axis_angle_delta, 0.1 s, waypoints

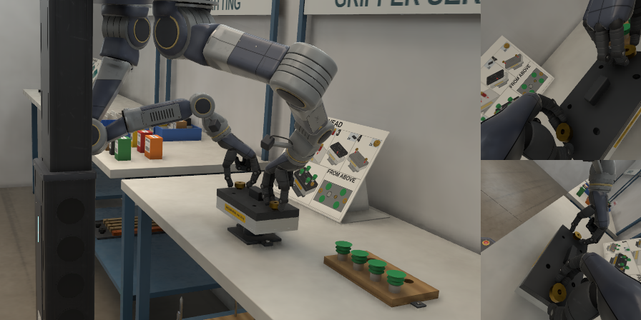R 354 -160 119, 0 0 -100, -1 100 0, 36, tips 15 21 124, 23 72 125, 6 72 125, -10 40 66, -21 39 59. L 355 38 119, 0 0 -100, -95 32 0, 36, tips 15 -22 124, 24 -72 125, 6 -73 125, -10 -40 66, -21 -39 60. Base. Camera -358 -1336 514, 45 87 -21, 89 -45 6

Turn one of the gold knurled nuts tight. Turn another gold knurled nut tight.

right position: 0.0 0.2 0.0; rotation: 0.00 0.00 1.00 12.1; gripper: 2.9; thumb: 0.0 0.3 0.0; index: 0.0 -0.3 0.0; middle: 0.0 -0.4 0.0; ring: 0.0 0.0 0.0; little: 0.0 0.0 -0.1
left position: -0.1 0.0 -0.2; rotation: 0.00 0.01 1.00 11.5; gripper: 2.9; thumb: 0.0 -0.4 0.0; index: 0.0 0.3 0.0; middle: 0.0 0.4 0.0; ring: 0.0 0.0 0.0; little: 0.0 0.0 0.0
base: 0.0 0.0 0.0
